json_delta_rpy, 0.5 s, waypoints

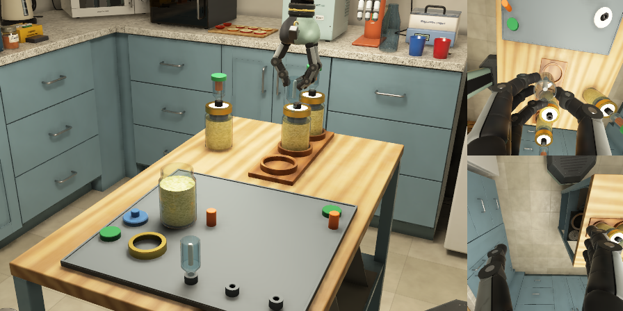R 492 -322 332, 0 0 -100, 0 100 0, 126, tips 0 -75 145, 23 74 147, 0 74 147, -23 74 147. L 589 251 254, 0 12 -99, 100 -2 0, 26, tips 0 22 144, 23 -17 147, 0 -22 146, -23 0 143. Base. Camera 313 1489 615, 30 -87 -40, -94 -33 1

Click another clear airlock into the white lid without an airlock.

{"right": {"position": {"x": 0.0, "y": -0.2, "z": 0.0}}, "left": {"position": {"x": 18.4, "y": -120.4, "z": -4.1}, "rotation": {"roll": -0.2, "pitch": 0.0, "yaw": 0.0}, "grip": 0.09, "thumb": {"thumb_x": 0.0, "thumb_y": -12.0, "thumb_z": -4.0}, "index": {"index_x": 0.0, "index_y": 12.0, "index_z": -5.0}, "middle": {"middle_x": 0.0, "middle_y": 9.8, "middle_z": -2.9}, "ring": {"ring_x": 0.0, "ring_y": -0.1, "ring_z": 0.0}}}
